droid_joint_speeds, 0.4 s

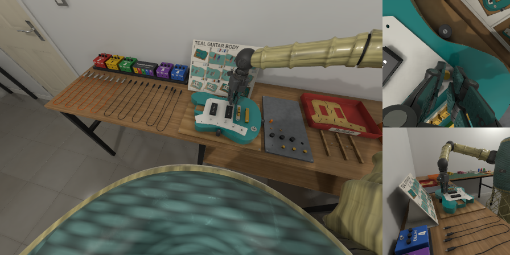R joints 114 39 56 107 -77 -67 43, 719 -156 93, 0 0 -100, 29 -96 0, 15. Torso joints 648. Base. Head 7 55. Camera 122 8 636, 57 7 -82, 12 -99 0

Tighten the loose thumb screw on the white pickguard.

[-0.09, 0.02, 0.08, -0.01, -0.06, -0.05, -1.35, 0.87, 0.000, 0.000, 0.000, 0.000, 0.00, 0.00]
